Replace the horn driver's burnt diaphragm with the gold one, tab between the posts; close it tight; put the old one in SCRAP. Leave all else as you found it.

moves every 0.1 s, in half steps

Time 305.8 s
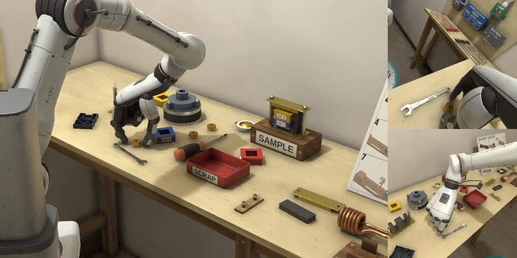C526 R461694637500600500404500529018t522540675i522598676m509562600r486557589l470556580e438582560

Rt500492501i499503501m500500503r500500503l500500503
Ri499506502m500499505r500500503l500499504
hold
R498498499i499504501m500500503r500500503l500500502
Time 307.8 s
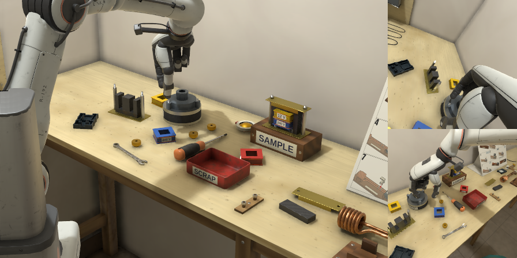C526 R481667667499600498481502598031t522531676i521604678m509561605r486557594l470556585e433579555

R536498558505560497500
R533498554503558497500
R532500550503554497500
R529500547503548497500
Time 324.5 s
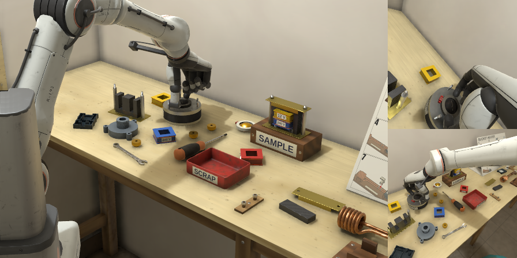C526 R492687682500600500536499593029t522531659i523601659m509562604r486557592l470556583e435585566

Rt500503498i500497498m500500495r500500496
Rm500500496r500501496l500501497
R499500497m500501497
R499498497r500501498l501501498
R499496497
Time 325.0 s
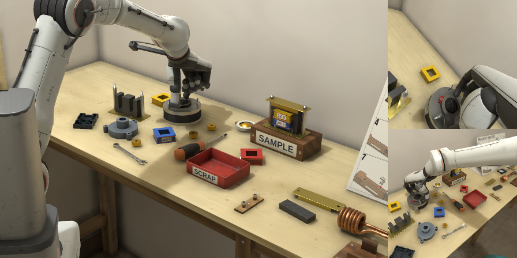C526 R492687682500600500536500593028t522532657i523600658m509562598r486558588l470557579e435585566

R499494497r500500499
R499492497
R499490497t501503499m500500499r500501499
R499488497t501504499i501497498m500500498r499501498l500500499
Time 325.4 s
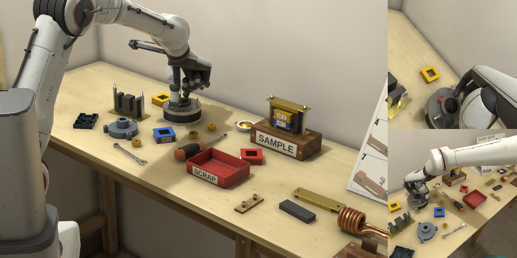C526 R492686682500600500537500593028t523533657i523600658m509562597r486558587l470557578e435584566

R499484497i501496498m500500497r499501497l500501498
R501480498t501505499i501495498m500500497r499501497l500501498
R501478498t501506498m500501497r500501497l500501498
R499478497i501494498m500501497r500501497l500500498
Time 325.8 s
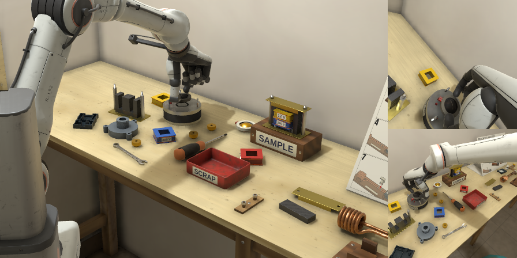C526 R492682682500600500537499593028t523533657i523600657m509563593r486559583l469558576e434584565

R498478499t501507498i501493498m500501497r500501497l500501498
R498480499m500500497r500501497l500501498
R499484497r500501498
R499490497
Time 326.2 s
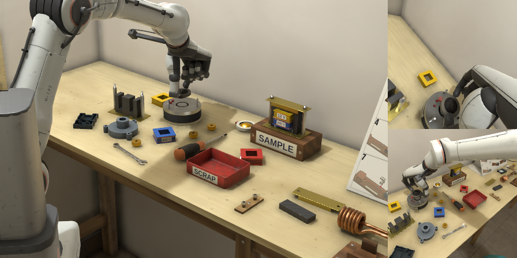C526 R492679682500600500537500593028t523533657i523600657m509563590r486560580l468559573e434583564

hold
hold
R499478497
R499456496t500508498m500501499r500501499l501500499
R500438492501500498500
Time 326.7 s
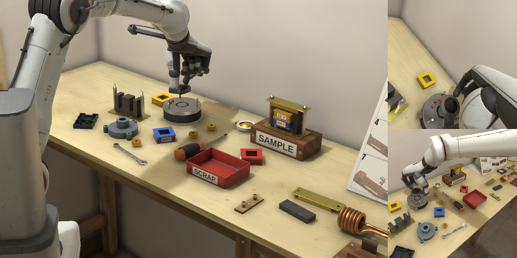C526 R492674682500600501537499593028t523533657i523600657m509564590r486561580l469559573e433582563

R503438484499498496500
R508454461502492488500
R515476431504484480500
R520490404504478474500
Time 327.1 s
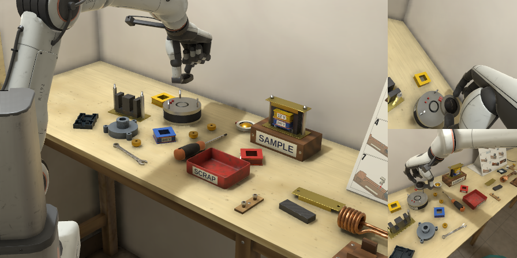C526 R494665674509600502530495595028t523533657i523600657m509564589r486561580l469559572e429577554

R527492387503476471500
R532490380497474476500
R535488375493474483500
R539492376490476493500
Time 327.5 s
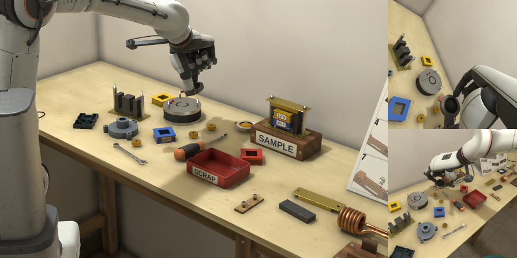C526 R502663648527596506510491599028t523533657i523600657m509564589r486561580l469559572e421572537

R542500379487476500500
R546510380485476508500
R546514380484478516500
R543512384488480525500
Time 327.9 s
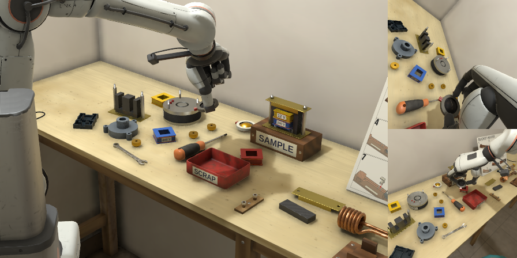C526 R510664622522597504492498600028t523533657i523600657m509564589r486561580l469559572e421571532

R539508389490482531500
R531516407491486529500
R522530431493490523500
R512552462493494515500
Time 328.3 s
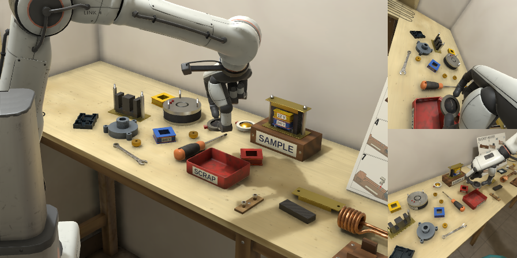C526 R516668602504600502481498598028t523533657i523600657m509564589r486561580l469559572e432573533

R505568485
R500562500497500503500
R498544499
R498520499
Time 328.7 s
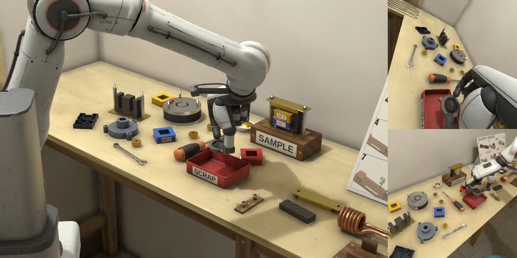C526 R516680600500600501480499598028t523533657i523600657m509564589r486561580l469559572e439575535

hold
hold
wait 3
R497500501
hold
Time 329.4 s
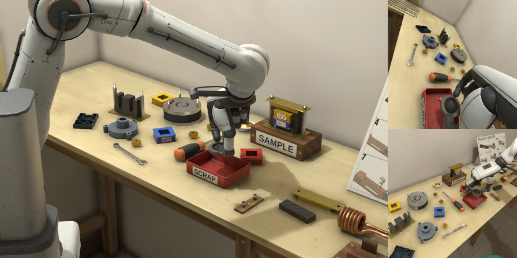C526 R516681600500600500480500598028t523533657i523600657m509564589r486561580l469559572e439576535

hold
hold
R501510511
R500522519
R500530515
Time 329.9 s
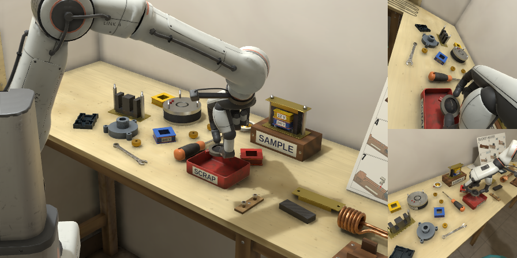C526 R516684602500600500480500598028t523533657i523600657m509564589r486561580l469559572e440576536

R498530506500500500500
R500532500
R500532500
R498532499
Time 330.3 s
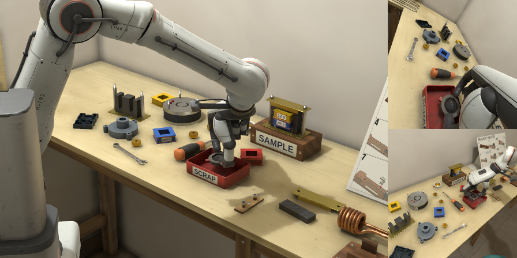C526 R517691603500600500480500598028t523533657i523600657m509564589r486561580l469559572e444578538

R498526499
R498514499
R499512497
hold
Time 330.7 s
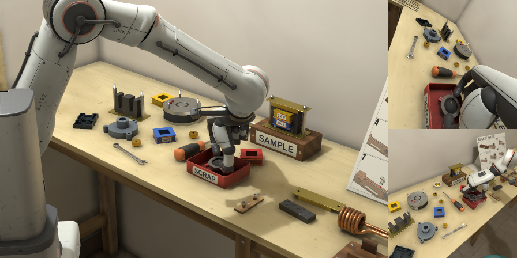C526 R516693603500600502480498598028t523532657i523600657m509564589r486561580l469559572e445578538

hold
R497504497
R495500494
R492500491t500509495
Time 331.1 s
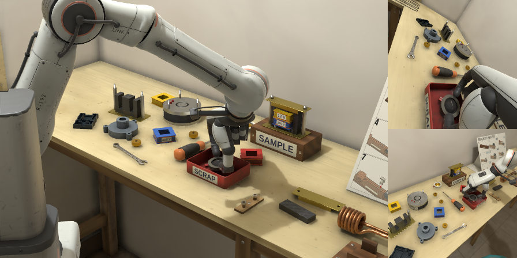C526 R516693602500600502480498598028t523533657i523600657m509564589r486561580l469559572e444578538

R489500488
R492502491
R495502494498500499500
R496504499t501507498i501491497
